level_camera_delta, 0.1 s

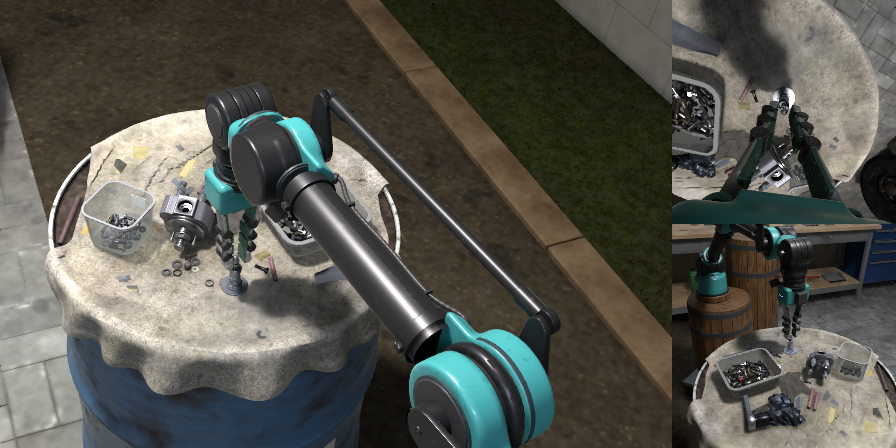R -52 929 896, 0 100 0, -82 0 -57, 18. Camera 1009, 7 69 72, 99 -11 0

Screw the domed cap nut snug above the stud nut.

R500500500500447500500
